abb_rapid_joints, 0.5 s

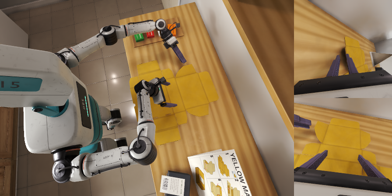R joints 102 6 -111 92 63 -70 97, 566 21 917, 59 -1 -81, -2 -100 0, 128. L joints 74 33 -72 36 126 -62 -4, 710 220 910, 39 -70 -60, -1 -65 76, 26. Torso joints 343. Base. Camera 410 -283 1852, 1 33 -94, 96 -26 -8
T_ROB_R: MoveAbsJ [101.8,6.1,-111.0,92.5,62.8,-69.9,96.8], vmax, fine, tool0;
T_ROB_R: g_MoveTo 127.7;
T_ROB_L: MoveAbsJ [74.0,32.7,-72.0,36.1,126.0,-62.3,-4.1], vmax, fine, tool0;
T_ROB_L: g_MoveTo 26.0;
Set_torso [342.7];
Set_base [0.0,0.0,0.0];

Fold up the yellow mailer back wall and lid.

T_ROB_R: MoveAbsJ [102.3,0.9,-112.7,111.0,54.6,-82.7,119.6], vmax, fine, tool0;
T_ROB_L: MoveAbsJ [71.0,30.2,-69.3,34.0,129.5,-61.7,-6.2], vmax, fine, tool0;
Set_torso [343.6];
